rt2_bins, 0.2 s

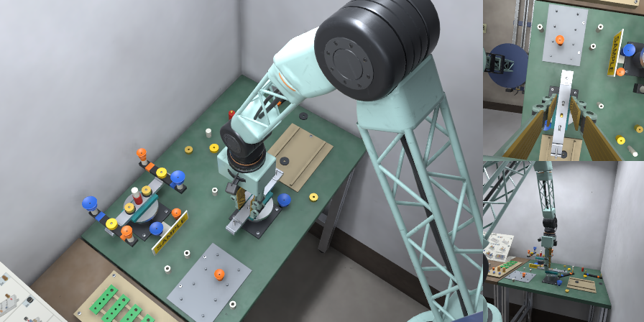R 626 -78 118, 0 -1 -100, 100 1 0, 37. Base. Camera 240 432 1312, 34 -43 -84, -80 -60 -1

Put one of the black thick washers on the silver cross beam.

0 130 113 153 128 128 139 192 128 128 128
